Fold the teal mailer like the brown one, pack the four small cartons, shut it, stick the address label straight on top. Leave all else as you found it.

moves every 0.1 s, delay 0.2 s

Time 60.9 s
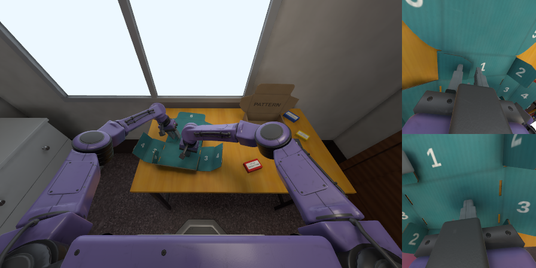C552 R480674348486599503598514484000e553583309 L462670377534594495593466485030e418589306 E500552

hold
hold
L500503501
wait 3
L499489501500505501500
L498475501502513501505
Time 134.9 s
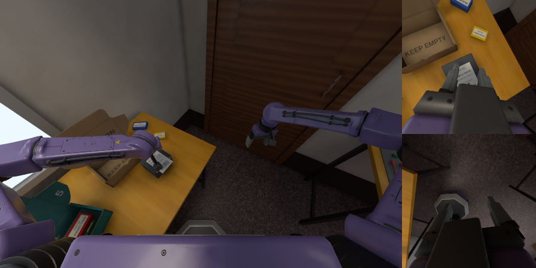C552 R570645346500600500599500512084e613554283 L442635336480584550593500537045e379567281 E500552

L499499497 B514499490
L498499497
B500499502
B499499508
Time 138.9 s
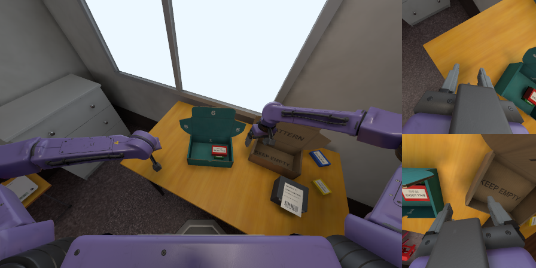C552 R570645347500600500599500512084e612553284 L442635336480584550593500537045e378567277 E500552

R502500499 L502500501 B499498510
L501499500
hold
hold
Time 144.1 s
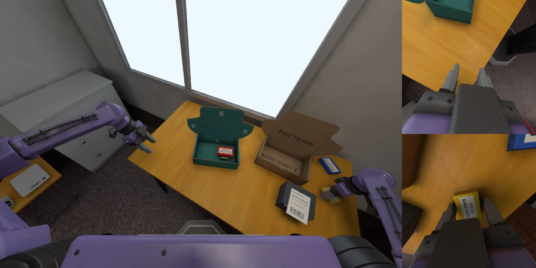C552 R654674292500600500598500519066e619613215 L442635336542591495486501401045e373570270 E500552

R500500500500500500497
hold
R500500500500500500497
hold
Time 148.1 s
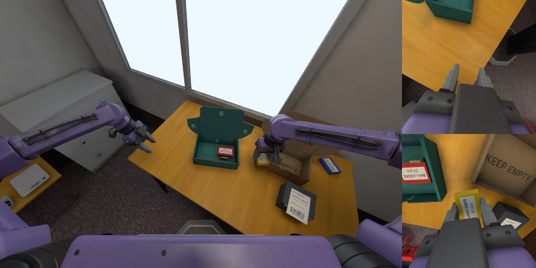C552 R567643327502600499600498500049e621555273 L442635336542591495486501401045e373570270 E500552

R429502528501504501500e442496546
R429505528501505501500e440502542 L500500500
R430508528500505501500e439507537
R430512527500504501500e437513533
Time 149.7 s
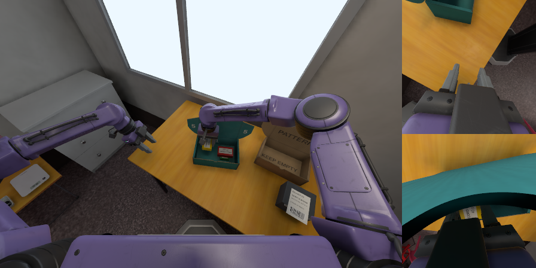C552 R508651350500600500599500486049e570558307 L442635336542591495486501401045e374570270 E500552

R500539501e495525504
R501540500e494526504
R500537499e493523503
R500529499
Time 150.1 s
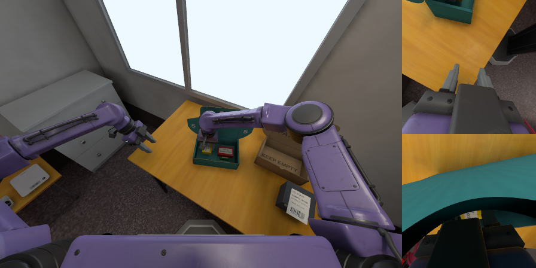C552 R508661350500600500599500486049e568564308 L442635336542591495486501401045e373570270 E500552

R500519499
R500510500
R500504500500501500513
hold
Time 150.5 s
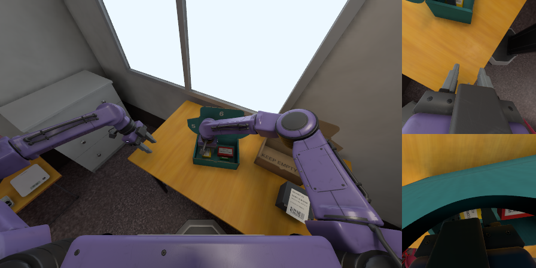C552 R508672350500600500599500486049e565571309 L442635336542591495486501401045e373570270 E500552

hold
hold
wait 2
R503475500
R507450500e518467495
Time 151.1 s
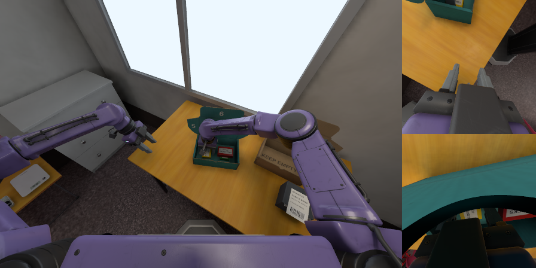C552 R508673350500600500599500485062e565572309 L442635336542591495486501401045e373570270 E500552

R516431500501499500500e529456491
R525429498501499500504e534456487
R536433498501499500500e541459482
R544438498501499500500e544463478
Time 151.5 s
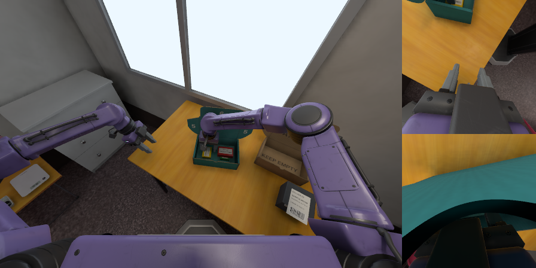C552 R511660350500600500599500485062e570563308 L442635336542591495486501401045e374570270 E500552

R550442498502499500500e547468474
R553444498502499499505e547472470
R555445498502499499500e546477467
R555446498e543481466
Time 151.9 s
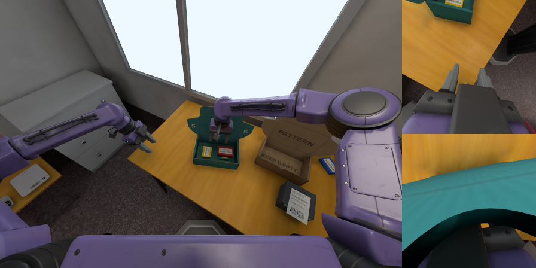C552 R524639350500600503599501486066e585550301 L442635336542591495486501401045e373570270 E500552

R555446498501499499500e540484464
R555446498502499499504e537488464
R556447497
R558449496502499499500
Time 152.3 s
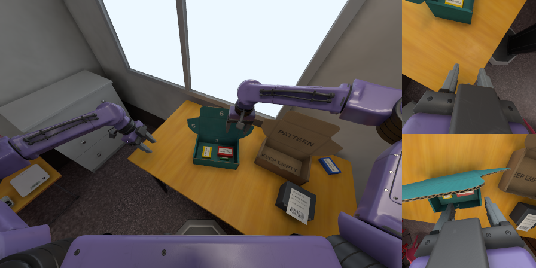C552 R542620349500600505599500487071e600543289 L442635336542591495486501401045e373570270 E500552

R562457494
R567467492502499499505e534509462
R571483488e537521462
R573498485502499499500
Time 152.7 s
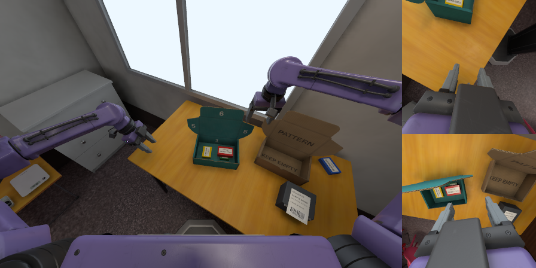C552 R562603348501600508599500488075e611540277 L442635336542591495486501401045e373570270 E500552

R574511483502499499500
R573518481502499499504
R572522481502499499500
R571523480
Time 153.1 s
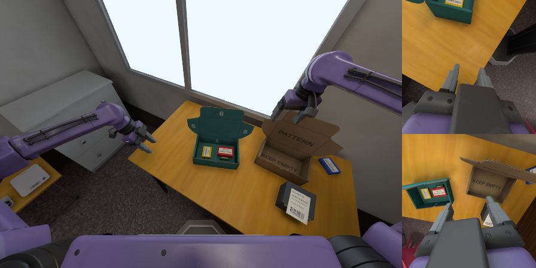C552 R583599345501599511599501489080e624549263 L442635336542591495486501401045e373570270 E500552

R571524481502499499500
R571524481502499499500
R571524480502499499500
R572523480
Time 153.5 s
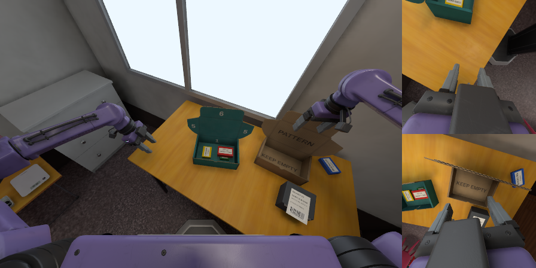C552 R610607338501599514600501490084e632564250 L442635336542591495486501401045e373570270 E500552

R572524480502499499500
R572524480
R571524480502499499500
R571523480502499499500
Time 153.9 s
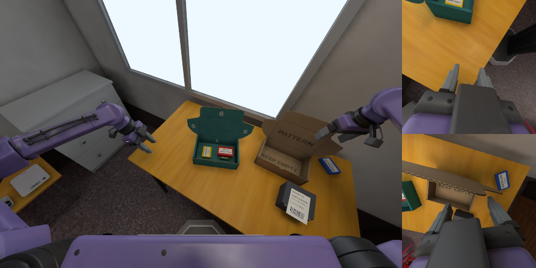C552 R631614332500599516600501492084e634579240 L442635336542591495486501401045e373570270 E500552

R572523481502499499500
R570525483502499499500
R562534491502500499500
R550544500502500499500
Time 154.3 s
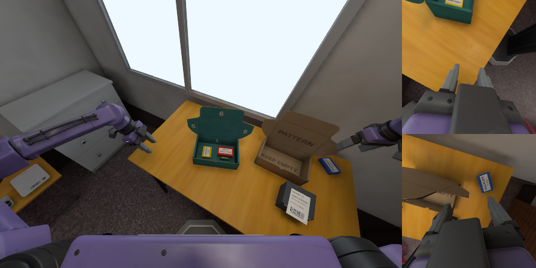C552 R658622325500598519600501493084e633586236 L442635336542591495486501401045e373570270 E500552

R533557509502499499500
R519563513503499498500
R511558512
R508546510503500498500
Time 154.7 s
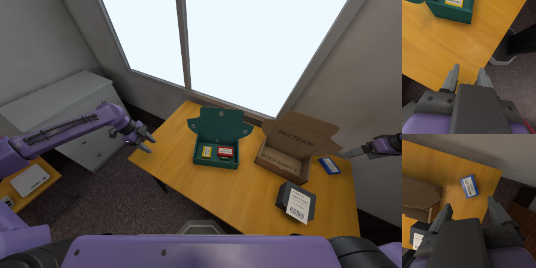C552 R675637324499598521600502494084e633581240 L442635336542591495486501401045e373570270 E500552

R506528506502500498500
R503514503
hold
hold
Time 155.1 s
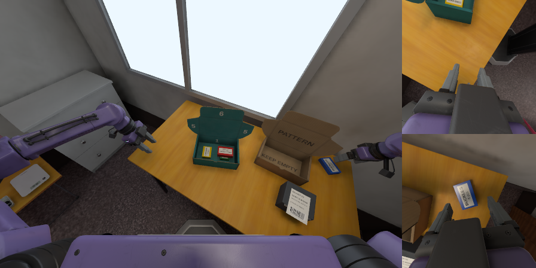C552 R678653327501597523600501495084e633571250 L442635336542591495486501401045e373570270 E500552

R500500500
hold
hold
R494516502500492500500
R488532504500486500497
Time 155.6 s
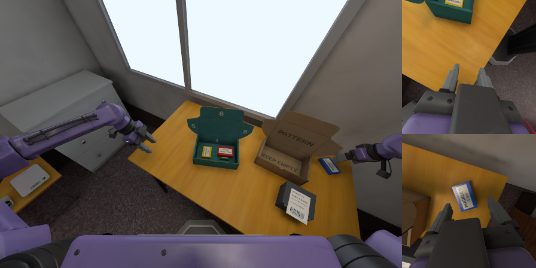C552 R679655328501597524600500495084e632571251 L442635336542591495486501401045e373570270 E500552

R488544504500486500500
R493545504500492500497
R498535502
R500523500501500500497
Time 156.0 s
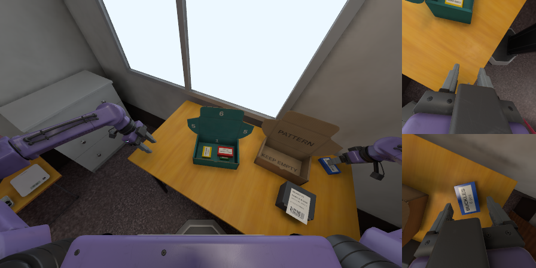C552 R676663329498597524600500507081e631572257 L442635336542591495486501401045e373570270 E500552

R500511499
R500504499501500500497
R500501500500500500500
R500500500500500500497
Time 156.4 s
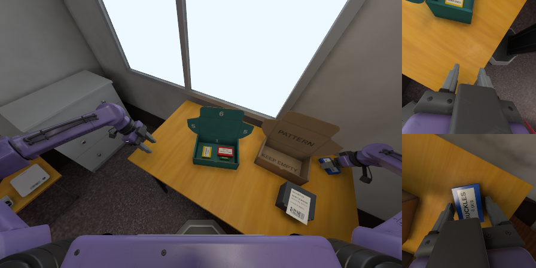C552 R675673329498597524600500509075e629575262 L442635336542591495486501401045e373570270 E500552

hold
R500500500500500500497
hold
R500500500500500500497
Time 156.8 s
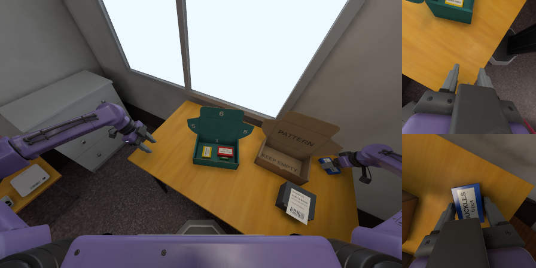C552 R675673329498597524600500509069e629576262 L442635336542591495486501401045e373570270 E500552

hold
R500500500500500500497
hold
R500500500500500500497
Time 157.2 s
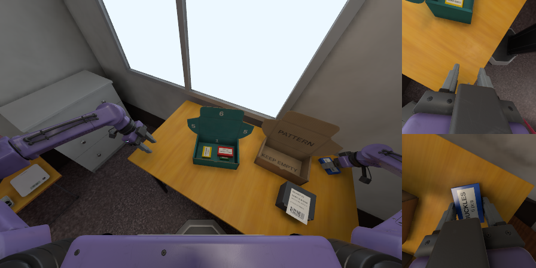C552 R675673329498597524600500509063e629576262 L442635336542591495486501401045e373570270 E500552

hold
R500499500500500500497
hold
hold
R500500500
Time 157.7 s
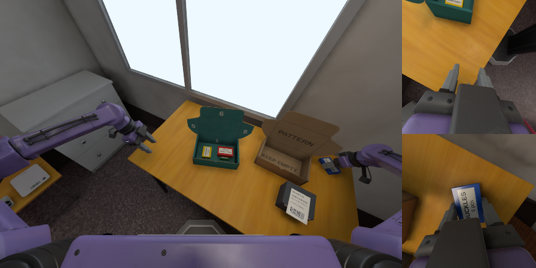C552 R675673329498597524600500509057e629576262 L442635336542591495486501401045e373570270 E500552

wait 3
R502489501
R504478501
R506468501
R506466499
R501470490e509496469
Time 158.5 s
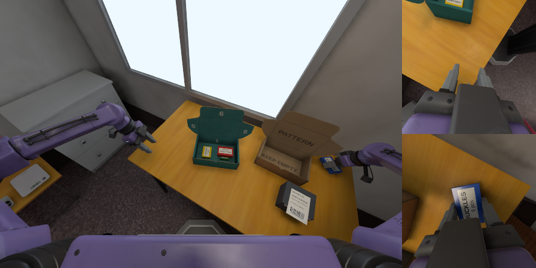C552 R676670330498597524600500509057e629574261 L442635336542591495486501401045e373570270 E500552

R493477480e512511450
R487483474e511533436
R481485474e504551436
R468485473500500500500e495560439
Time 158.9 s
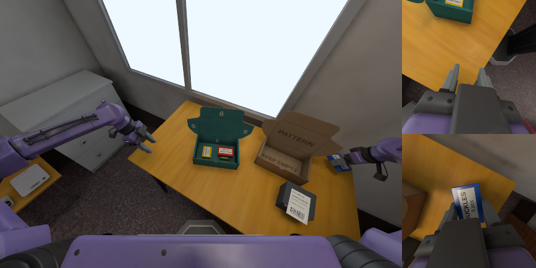C552 R677660328498597524600500509057e632573251 L442635336542591495486501401045e373570270 E500552

R455483474e488552442
R443483482e488534455
R435484494e491517470
R430488506
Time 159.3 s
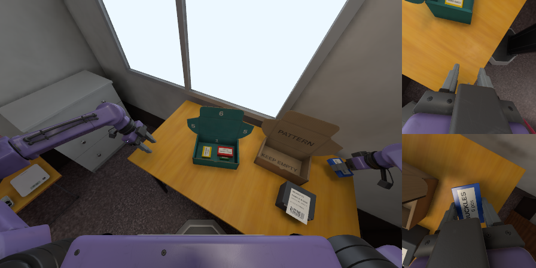C552 R666655318497597524600501509057e632590230 L442635336542591495486501401045e373570270 E500552

R427491513500500500500
R426494516
R426493517
R426493516499500501500e507484520
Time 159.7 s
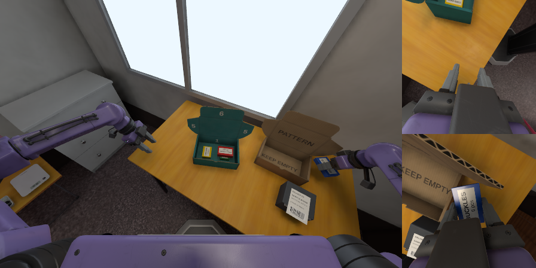C552 R647650318498597525600499509057e630594222 L442635336542591495486501401045e373570270 E500552

R426493516499502501500
R426494517499503501500
R426494517500503501500
R425494516500503502500
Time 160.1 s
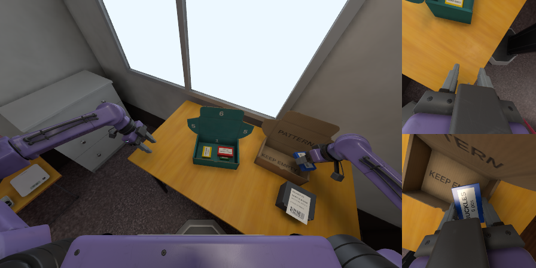C552 R620647324499597525600499508057e632589228 L442635336542591495486501401045e373570270 E500552

R425494516500503502500
R426494515499504501500
R426494516499504501500
R425495516499504501500
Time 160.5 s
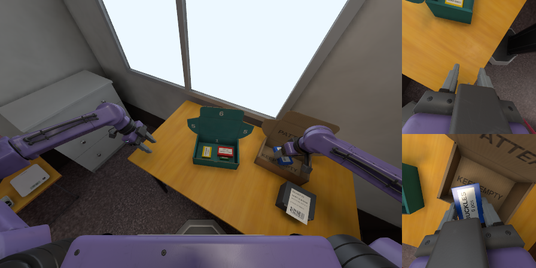C552 R595645331500597525600499503057e633576244 L442635336542591495486501401045e373570270 E500552

R425497516499504501500
R425500515499504501500
R425503515500503501500
R425506515500503501500e444483558
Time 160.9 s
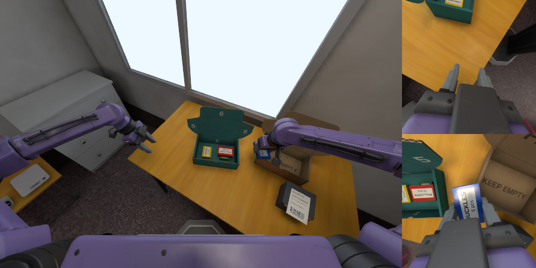C552 R574643336501597525600499499057e625559268 L442635336542591495486501401045e373570270 E500552

R425510514500503501500e441492553
R425512514499504502500e439499548
R424513514499504502500e435503543
R424513514499504501500e433507538
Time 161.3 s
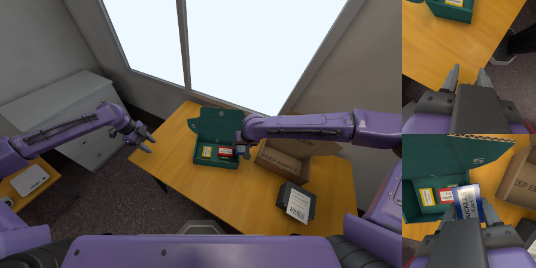C552 R546644343503597525600499494057e606551288 L442635336542591495486501401045e373570270 E500552

R426513513500504501500e434511531
R436511511500504501500e443512523
R450509508500503501500
R469506504499502501500
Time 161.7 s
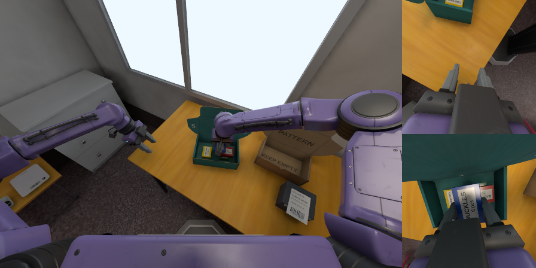C552 R522647348504597524599499488057e584552302 L442635336542591495486501401045e373570270 E500552

hold
hold
R499501499500500501500
R499500499
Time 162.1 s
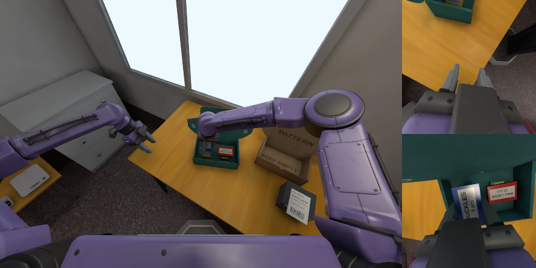C552 R509650351505597524599499485057e572555306 L442635336542591495486501401045e374570270 E500552

hold
R500508499
R500522499
R500536499e493521506
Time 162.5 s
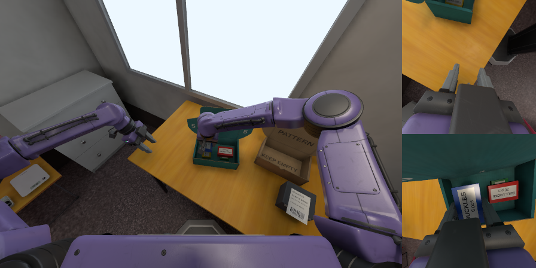C552 R508650350504597524599500485057e572555306 L442635336542591495486501401045e373570270 E500552

R500543498e492527507
R500539498
R500527499
R500515499
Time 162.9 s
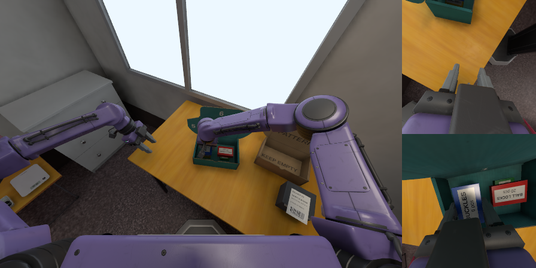C552 R508658350504597524599500485057e570561307 L442635336542591495486501401045e373570270 E500552

hold
R500502499500500500513
hold
hold
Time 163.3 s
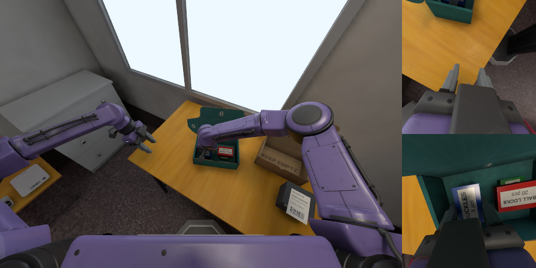C552 R508667350504597524599500485057e568565308 L442635336542591495486501401045e373570270 E500552

hold
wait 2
R500487500 L500500500500492500500
R500474500500500500497 L500500500500485500500
R500463500e510479495 L500500499500486500500
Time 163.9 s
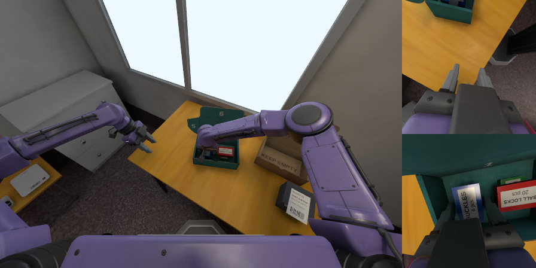C552 R508667350504597524599500485070e568565308 L442635336542591495486501401045e373570270 E500552

R500463499500500500497 L500499499
R500474500
R501487501500500500497
hold
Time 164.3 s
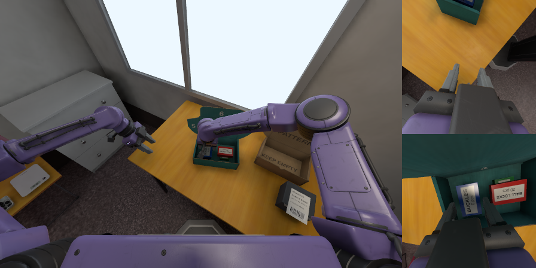C552 R508657350504597524599500485064e571559307 L442635336542591501500501400045e372570268 E500552

R500499500500500500497
hold
R500500500500500500497
R500500500
